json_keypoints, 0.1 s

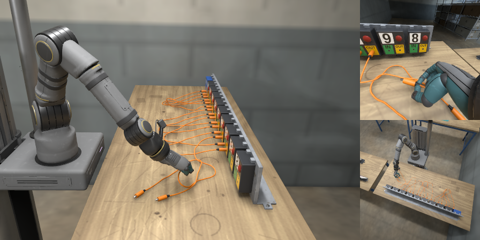R 490 -101 910, 22 57 -80, 82 -55 -17, 0, tips 14 28 90, 16 43 92, 5 37 55. Base. Camera 440 -879 1422, 4 92 -40, 100 -3 3
{"arm": {"points": [464.2, -168.9, 1005.1, 482.0, -95.5, 911.3, 498.3, -106.5, 907.9], "thumb": [14.4, 28.2, 90.4], "index": [15.9, 42.9, 91.9], "middle": [5.4, 37.3, 54.5]}, "base": [0.0, 0.0, 0.000]}

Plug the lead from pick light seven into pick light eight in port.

{"arm": {"points": [467.3, -166.5, 1003.7, 498.1, -97.0, 910.3, 512.0, -110.9, 906.7], "thumb": [14.7, 31.7, 89.1], "index": [16.2, 38.6, 89.4], "middle": [5.3, 37.3, 54.4]}, "base": [0.1, 0.0, 0.000]}
